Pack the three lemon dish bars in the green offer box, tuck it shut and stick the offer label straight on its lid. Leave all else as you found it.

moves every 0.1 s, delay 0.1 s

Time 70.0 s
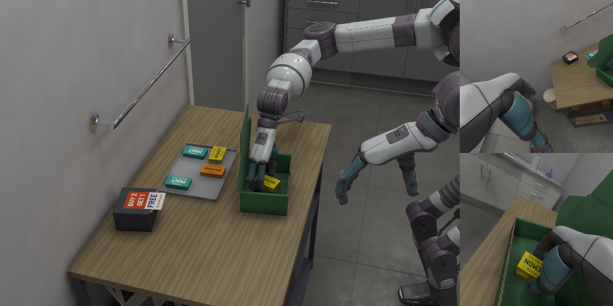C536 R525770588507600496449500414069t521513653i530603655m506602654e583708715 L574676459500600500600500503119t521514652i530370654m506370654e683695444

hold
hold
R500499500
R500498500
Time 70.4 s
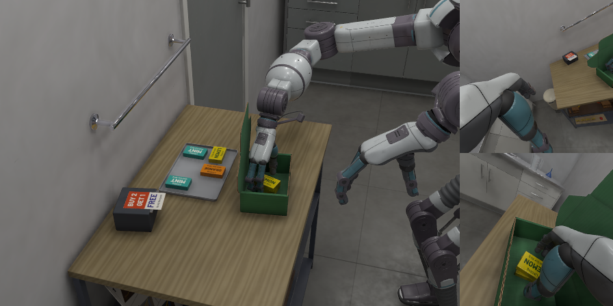C536 R525770588507600496449500414083t521506653i530609655m506610654e583708715 L574676459500600500600500503119t521514652i530370654m506370654e683695444

R500492500
R500483500
R501471502
R503461506500499501500e498479508
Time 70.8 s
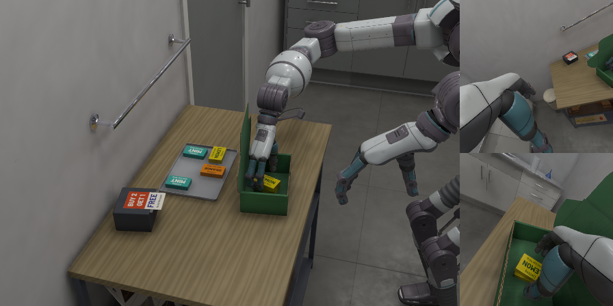C536 R525765588507600496449500414083t521506653i530609655m506610654e583707716 L574676459500600500600500503119t521514652i530370654m506370654e683695444

R507457515500497501500e502476517
R512462526501495501500e508478526
R516472537501494500500e515485535
R518481546500494500500e521490541
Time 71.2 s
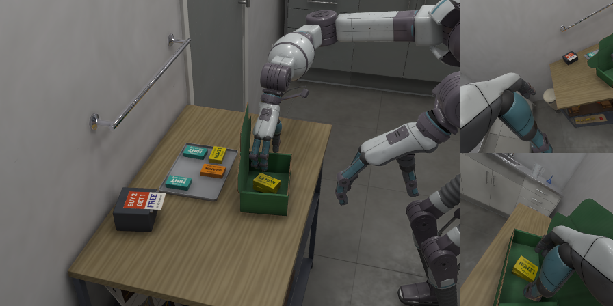C536 R529750595505600497453500412083t521506653i530609655m506610654e584699722 L574676459500600500600500503119t521514652i530370654m506370654e683695444

R518489552500494500500e527493546
R517494555500494500500
R514498556501494500500
R510502557501495500500
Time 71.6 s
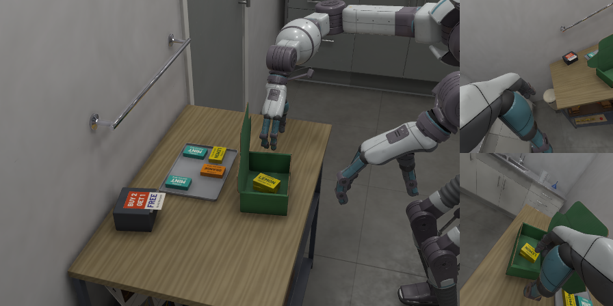C536 R536745616503600497461499408083t521506653i530609655m506610654e595695739 L574676459500600500600500503119t521514652i530370654m506370654e683695444

R502503557501495500500e531498535
R495506557501495500500e529496531
R486507553500496500500e523497523
R477509549500496500500
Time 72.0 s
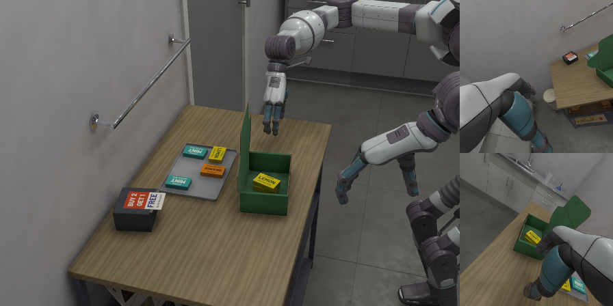C536 R537746638502600499467499406083t521506653i530609655m506610654e608695754 L574676459500600500600500503119t521514652i530370654m506370654e683695444

R467510539501496500500
R457511527501496500500
R451511511501497500500e478505478
R447510497501498501500e470505469
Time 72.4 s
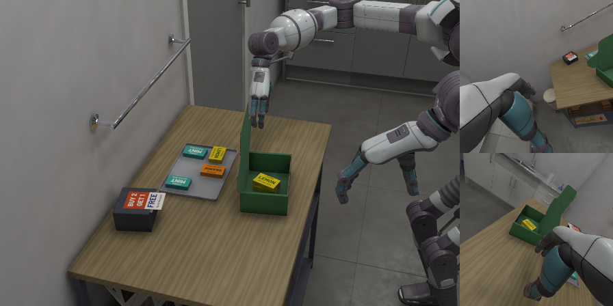C536 R523750653502600498472499404083t521506653i530609655m506610654e610696756 L574676459500600500600500503119t521514652i530370654m506370654e683695444

R447509485501498501500e466505461
R449510476501498501500e464506455
R452510470501498502500e465506452
R455513467501498502500e466506449
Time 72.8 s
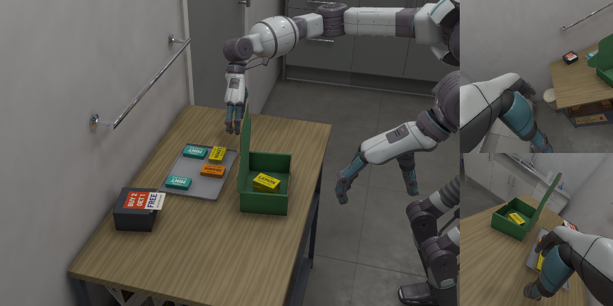C536 R502754647502600499475499403083t521506653i530609655m506610654e597699741 L574676459501600500600499503119t521514652i530370654m506370654e683695444

R459514467e470505450
R465517470
R475517477501500501500
R485513486
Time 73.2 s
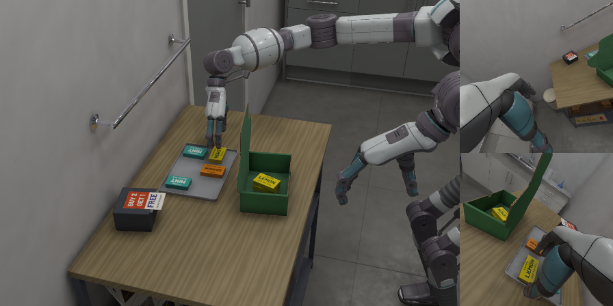C536 R486761636502600499477500403083t521506653i530609655m506610654e585701722 L574676459501600500600499503119t521514652i530370654m506370654e683695444

R493507494
R498503498500500501500
hold
hold
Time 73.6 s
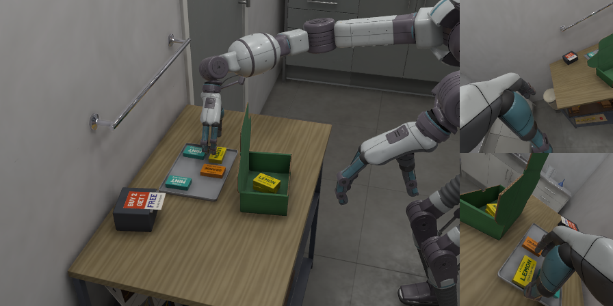C536 R483763633501600500477500403083t521506653i530609655m506610654e582703715 L574676459500600500600500503119t521514652i530370654m506370654e683695444

hold
R502504499500500501500
R503508498
R505516498
R505519497
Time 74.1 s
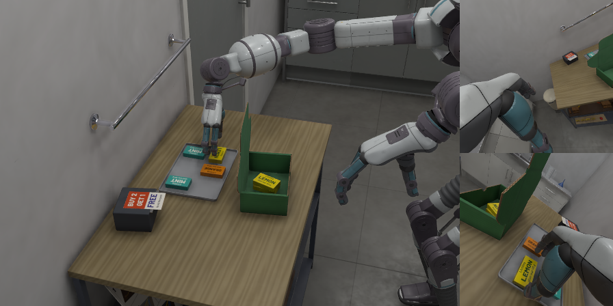C536 R484765633500600500478500403083t521506653i530609655m506610654e582704716 L574676459500600500600500503119t521514652i530370654m506370654e683695444

R504517498
R502510499
R501506500
R500504499
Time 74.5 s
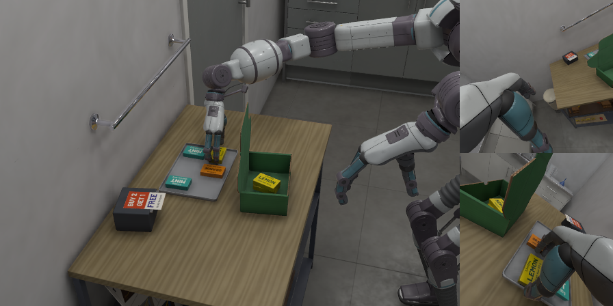C536 R485771632500600500477500403083t521506653i530609655m506610654e583707716 L574676459500600500600500503119t521514652i530370654m506370654e683695444

R498502495
R497501490e496495493
R497500487e496496492
R497499487
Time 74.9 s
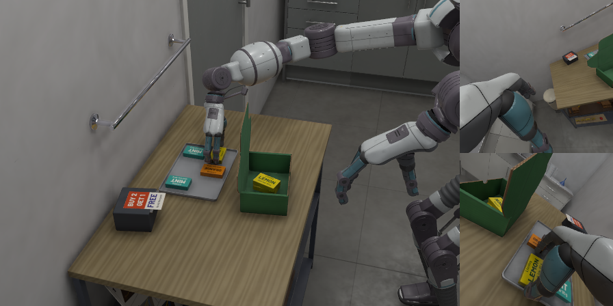C536 R485772630500600500477500403083t521506653i530609655m506610654e583707714 L574676459500600500600500503119t521514652i530370654m506370654e683695444

R499501490
R499500494
R500500499
R501500503
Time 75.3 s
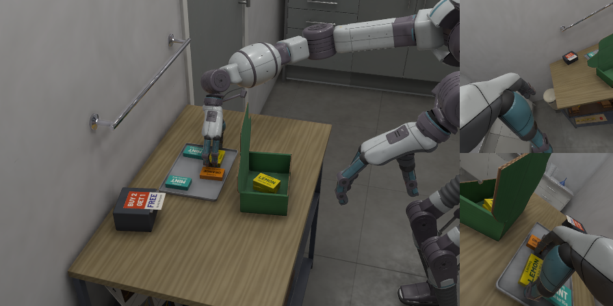C536 R484772626500600500477500403083t521506653i530609655m506610654e581707711 L574676459500600500600500503119t521514652i530370654m506370654e683695443

R501503504
R500506502
R500508501
R500507500
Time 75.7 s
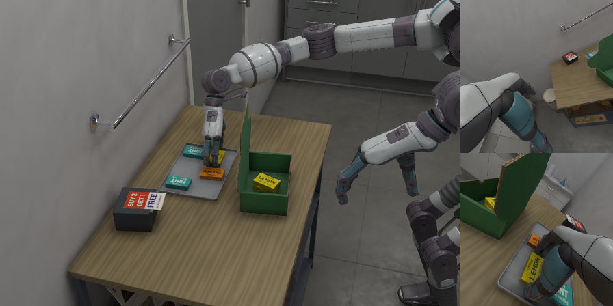C536 R484773627500600500477500403083t521506653i530609655m506610654e582708712 L574676459500600500600500503119t521514652i530370654m506370654e683695444

R500505500
hold
hold
Rt500503500i500498500m500496500 Lt500497501i500503501m500503500
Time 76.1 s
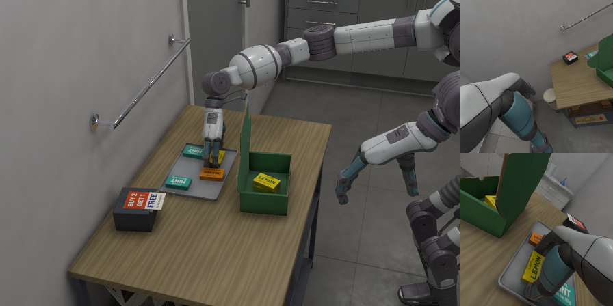C536 R484775627500600499477499403083t521506653i530609655m506610654e582709711 L574676459500600500600500503119t521514652i530370654m506370654e683695444

Rt500507500i500495500m500495500 Lt500494501i500507501m500507500
Rt500505500i499491500 Lt500490501i500510501m500510500
Rt500504500i500497500m500495500 Lt500489501i500510500m500511500
Rt500501500i500501500m500499500 Lt500489500i500510500m500511500
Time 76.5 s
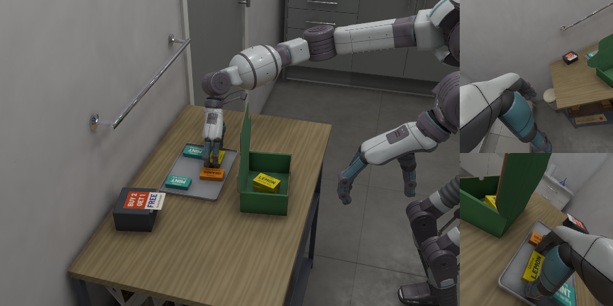C536 R484775627500600499477499403075t522509653i530605655m506606654e582709711 L574676459500600500600500503106t522505653i530380655m506378654e683695444

Rt500506500i500499500 Lt500489500i500510500m500511500
Rt500510500i500496500m500498500 Lt500490500i500510500m500511500
Rt500511500i500494500 Lt500490500i500511500m500511500
Rt500511500i500493500m500496500 Lt500489500i500511500m500511500
